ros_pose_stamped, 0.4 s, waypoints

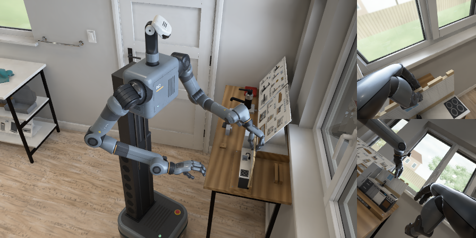R 399 -109 1034, 61 37 -71, 61 36 71, 63, tips 17 7 124, 27 86 125, 6 86 125, -16 86 121. L 594 190 1078, 13 -30 -95, -96 -28 -5, 3, tips 17 -35 123, 24 -54 125, 6 -54 124, -13 -53 120. Base. Camera 885 -1121 2240, -41 68 -61, 85 53 2
right_pose: {position: {x: 0.3989, y: -0.1089, z: 1.0337}, orientation: {x: 0.457, y: 0.802, z: 0.335, w: 0.188}}
right_gripper: {position: 0.0631}
right_thumb: {thumb_x: 0.0170, thumb_y: 0.0066, thumb_z: 0.1236}
right_index: {index_x: 0.0271, index_y: 0.0860, index_z: 0.1246}
right_middle: {middle_x: 0.0056, middle_y: 0.0863, middle_z: 0.1247}
right_ring: {ring_x: -0.0161, ring_y: 0.0861, ring_z: 0.1210}
left_pose: {position: {x: 0.5940, y: 0.1900, z: 1.0782}, orientation: {x: 0.786, y: -0.596, z: 0.145, w: 0.079}}
left_gripper: {position: 0.0025}
left_thumb: {thumb_x: 0.0170, thumb_y: -0.0348, thumb_z: 0.1231}
left_index: {index_x: 0.0241, index_y: -0.0538, index_z: 0.1248}
left_middle: {middle_x: 0.0056, middle_y: -0.0538, middle_z: 0.1242}
left_ring: {ring_x: -0.0131, ring_y: -0.0531, ring_z: 0.1204}
base: {forward: 0.0000, left: 0.0000, turn_left: 0.000}

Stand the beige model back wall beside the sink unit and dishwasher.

right_pose: {position: {x: 0.3986, y: -0.1089, z: 1.0338}, orientation: {x: 0.457, y: 0.802, z: 0.335, w: 0.188}}
right_gripper: {position: 0.0630}
right_thumb: {thumb_x: 0.0169, thumb_y: 0.0064, thumb_z: 0.1236}
right_index: {index_x: 0.0274, index_y: 0.0856, index_z: 0.1246}
right_middle: {middle_x: 0.0056, middle_y: 0.0865, middle_z: 0.1248}
right_ring: {ring_x: -0.0164, ring_y: 0.0860, ring_z: 0.1209}
left_pose: {position: {x: 0.5945, y: 0.1900, z: 1.0696}, orientation: {x: 0.786, y: -0.596, z: 0.146, w: 0.079}}
left_gripper: {position: 0.0000}
left_thumb: {thumb_x: 0.0199, thumb_y: -0.0568, thumb_z: 0.1145}
left_index: {index_x: 0.0231, index_y: -0.0408, index_z: 0.1193}
left_middle: {middle_x: 0.0056, middle_y: -0.0491, middle_z: 0.1216}
left_ring: {ring_x: -0.0131, ring_y: -0.0507, ring_z: 0.1193}
